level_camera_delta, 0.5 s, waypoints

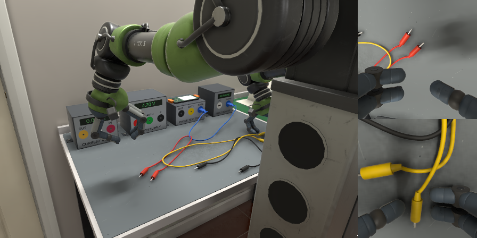R 312 391 799, 3 100 5, -66 -2 75, 26, tips 0 -22 129, 12 21 131, -12 21 131. L -129 279 539, 27 95 16, -92 31 -25, 26, tips 0 22 129, 12 -21 131, -12 -21 131. Base. Camera 392, 1 38 93, 100 -1 0

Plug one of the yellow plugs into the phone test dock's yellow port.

R500503500500500500492t500503500i500495500m500495500 L500500501500499502501t500500500i500500500m500500500 B500500500
